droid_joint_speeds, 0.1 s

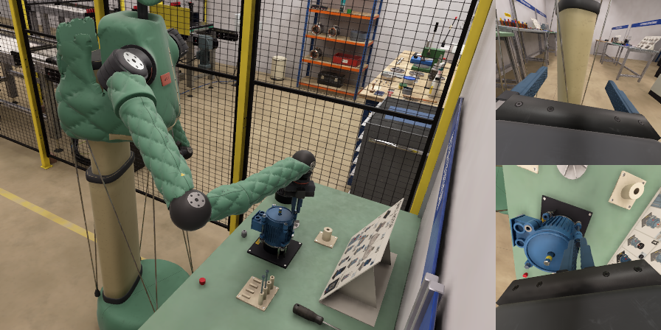R joints 50 42 -67 105 -119 92 135, 714 -185 189, 0 0 -100, 98 19 0, 9. L joints -53 50 -14 98 122 -89 29, -27 354 -4, -38 -92 4, -92 37 -11, 110. Torso joints 912. Base. Camera 657 -1449 1036, -10 88 -47, 99 15 7

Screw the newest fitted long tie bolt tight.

[0.02, 0.00, -0.03, 0.00, 0.01, -0.01, -0.19, 0.78, 0.00, 0.00, 0.00, 0.00, 0.00, 0.00, 0.00, 0.00, 0.000, 0.000, 0.000, 0.00]
